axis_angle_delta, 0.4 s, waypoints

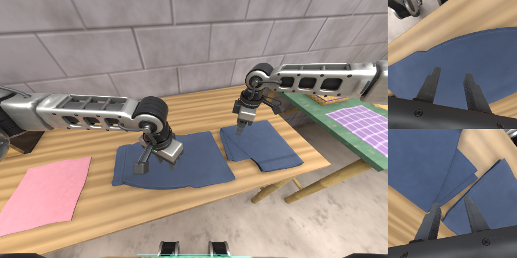R 465 -181 957, 0 0 -100, -94 33 0, 39. L 320 88 947, 1 0 -100, 49 87 1, 40. Base. Head 0 48. Camera 119 0 1336, 67 0 -74, 0 -100 0

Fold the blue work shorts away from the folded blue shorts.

right position: 2.6 1.1 -1.9; rotation: 0.04 -0.05 1.00 28.6
left position: 0.0 -4.5 -1.6; rotation: 0.11 0.01 0.99 10.4
base: 0.0 0.0 0.0
